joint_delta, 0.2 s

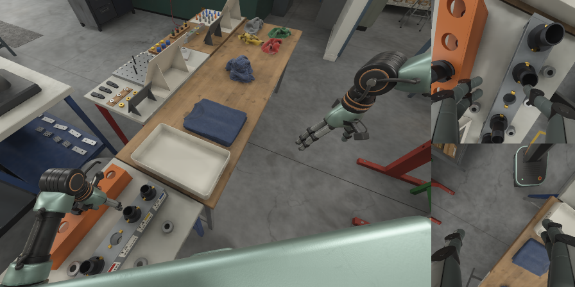R joints -17 117 122 -76 61 123, 394 -395 421, 0 0 -100, 0 100 0, 126, tips 0 -75 146, 12 74 147, -12 74 147. L joints -9 30 113 31 -101 84, 373 351 199, 1 0 -100, -30 -95 0, 69, tips 0 43 146, 12 -43 147, -12 -43 147. Torso joints 924. Base. Camera 124 -12 875, 56 -9 -82, -16 -99 0

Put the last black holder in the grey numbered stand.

R501498500499502500500 L516590435585554554499t500500500i500500500m500500500 B500500500
